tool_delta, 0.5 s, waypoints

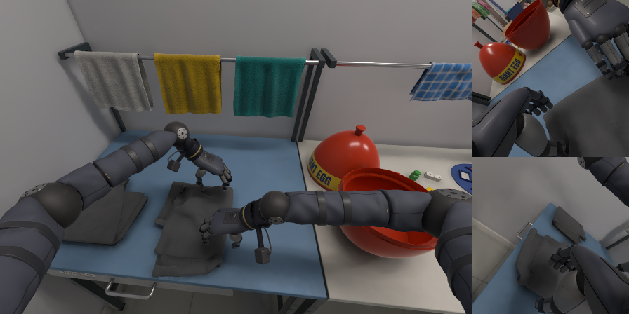R -42 566 265, -14 99 2, -98 -14 14, 62, tips 15 8 125, 21 85 126, 4 86 125, -12 86 122, -28 88 109. L -81 542 452, -7 100 0, -99 -7 7, 62, tips 15 -9 124, 21 -85 125, 4 -86 125, -13 -86 121, -28 -88 109. Base. Head 0 42. Camera 1418, 0 67 74, 100 0 0

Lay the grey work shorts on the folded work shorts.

R503504518500500500499t500500500i500500500m500500500r500501500l500500499 L500446537496499503499t500500500i500500500m500500500r500500500l500500500 B500500500
